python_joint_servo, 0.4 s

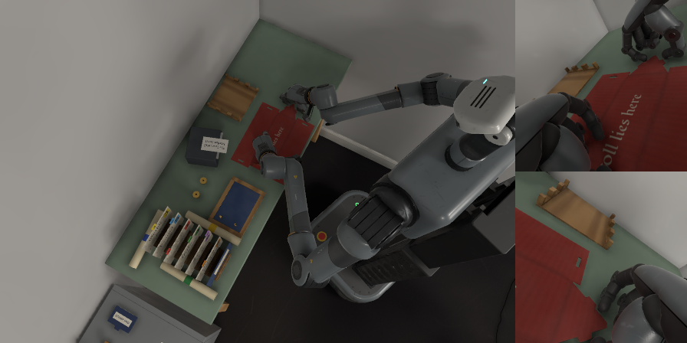R joints 28 24 -63 82 3 -56 65, 563 -31 799, 0 -1 -100, 99 13 0, 16, tips 18 24 107, 26 69 108, 6 44 75, -13 40 67. L joints -3 35 -35 103 16 -38 26, 496 160 803, 6 -15 -99, -95 31 -10, 16, tips 17 -24 108, 26 -69 109, 6 -43 75, -13 -40 67. Torso joints 756. Base. Camera 100 537 2267, 23 -19 -95, -66 -76 -1
right.servo_j([0.491, 0.424, -1.093, 1.439, 0.045, -0.969, 1.135])
right.gripper.move(0.016)
right.move_thumb(0.018, 0.024, 0.107)
right.move_index(0.026, 0.069, 0.108)
right.move_middle(0.006, 0.044, 0.075)
right.move_ring(-0.013, 0.040, 0.067)
left.servo_j([-0.047, 0.604, -0.609, 1.804, 0.280, -0.669, 0.451])
left.gripper.move(0.016)
left.move_thumb(0.017, -0.024, 0.108)
left.move_index(0.026, -0.069, 0.109)
left.move_middle(0.006, -0.043, 0.075)
left.move_ring(-0.013, -0.040, 0.067)
torso.move(0.756)
base.move(0.000, 0.000, 0.000)

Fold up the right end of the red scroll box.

right.servo_j([0.498, 0.418, -1.093, 1.423, 0.050, -0.963, 1.132])
right.move_thumb(0.017, 0.024, 0.108)
right.move_middle(0.006, 0.044, 0.076)
right.move_ring(-0.013, 0.040, 0.066)
left.servo_j([-0.050, 0.599, -0.611, 1.789, 0.278, -0.652, 0.448])
left.gripper.move(0.019)
left.move_thumb(0.017, -0.021, 0.112)
